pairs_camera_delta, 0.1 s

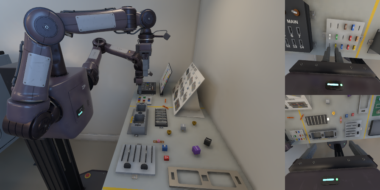R 18 -117 666, 2 90 43, -9 43 -90, 110. L -19 -29 1156, 2 90 44, -8 44 -89, 14. Base. Camera 536, -2 -90 -43

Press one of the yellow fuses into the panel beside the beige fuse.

R: position x=+0 y=+0 z=+0 rotation rx=-0.1 ry=+0.0 rz=+0.0 | L: position x=-3 y=+24 z=-3 rotation rx=-0.3 ry=+0.0 rz=+0.2 | base forward=+0 left=+0 turn_left=+0.0
